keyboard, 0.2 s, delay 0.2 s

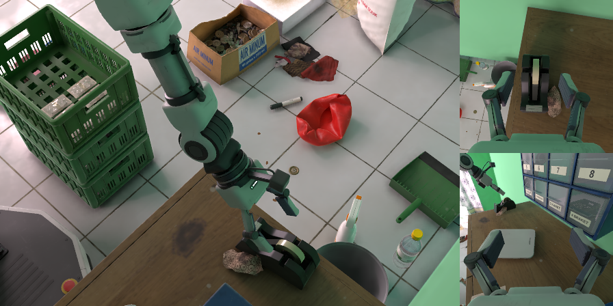R -379 811 28, 95 7 31, 31 -1 -95, 96. L 63 892 423, 53 76 -37, -58 0 -82, 70. Camera 1019, -2 84 54, 100 2 0

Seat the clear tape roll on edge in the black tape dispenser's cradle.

L> a10 r8 w6 z12
